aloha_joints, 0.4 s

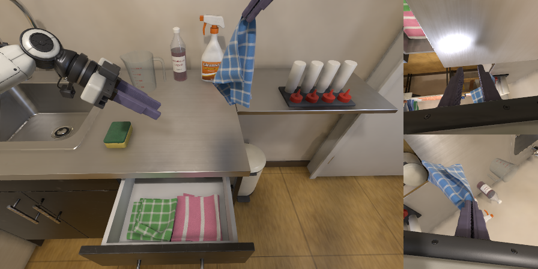R joints 104 32 -66 86 81 -86 89, 606 -103 1268, 58 31 -75, 37 72 58, 2. L joints 77 48 -70 82 118 -68 -55, 559 130 1048, 11 -73 -67, 99 15 0, 31. Torso joints 400. Base. Head 0 46. Camera 151 0 1370, 70 0 -72, 0 -100 0
[1.344, 0.836, -1.229, 1.428, 2.054, -1.187, -0.954, 0.25, 1.823, 0.562, -1.148, 1.498, 1.420, -1.494, 1.551, 0.02, 0.400, 0.000, 0.000, 0.000, 0.001, 0.801]

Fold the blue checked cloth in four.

[1.344, 0.836, -1.228, 1.428, 2.054, -1.187, -0.954, 0.25, 1.799, 0.568, -1.112, 1.478, 1.448, -1.500, 1.782, 0.02, 0.400, 0.000, 0.000, 0.000, 0.001, 0.799]
